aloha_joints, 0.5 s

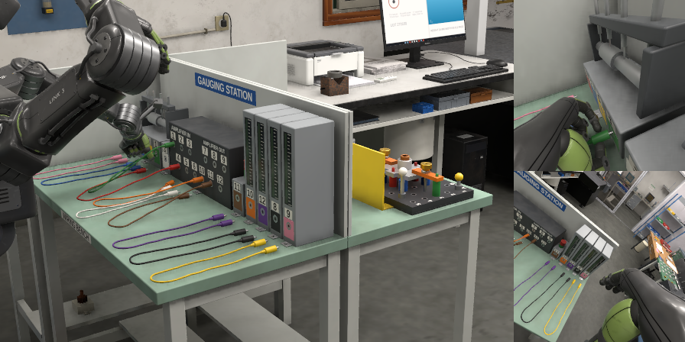R joints 142 49 -78 120 111 -105 75, 302 -166 440, 0 0 -100, 100 0 0, 96, tips 15 -12 123, 21 106 124, 4 106 125, -13 107 122, -28 104 102. L joints 92 50 -123 68 -129 58 -41, 621 510 33, 45 0 -89, -4 -100 -2, 7, tips 15 -31 107, 20 -62 109, 7 -45 63, -10 -42 57, -22 -42 51. Torso joints 378. Base. Camera -266 -1538 710, 50 81 -31, 85 -53 -3
[1.611, 0.870, -2.150, 1.189, -2.245, 1.013, -0.715, 0.07, 0.015, -0.031, 0.107, 0.020, -0.062, 0.109, 0.007, -0.045, 0.063, -0.010, -0.042, 0.057, -0.022, -0.042, 0.051, 2.481, 0.863, -1.353, 2.098, 1.940, -1.837, 1.304, 1.00, 0.015, -0.012, 0.123, 0.021, 0.106, 0.124, 0.004, 0.106, 0.125, -0.013, 0.107, 0.122, -0.028, 0.104, 0.102, 0.378, 0.000, 0.000, 0.000]

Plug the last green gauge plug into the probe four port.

[1.603, 0.889, -2.150, 1.229, -2.307, 1.011, -0.620, 0.07, 0.017, -0.031, 0.107, 0.018, -0.063, 0.108, 0.006, -0.043, 0.074, -0.010, -0.040, 0.065, -0.021, -0.040, 0.058, 2.480, 0.863, -1.353, 2.098, 1.940, -1.837, 1.304, 1.00, 0.015, -0.012, 0.123, 0.021, 0.106, 0.124, 0.004, 0.106, 0.125, -0.013, 0.107, 0.122, -0.028, 0.104, 0.102, 0.378, 0.000, 0.000, 0.000]
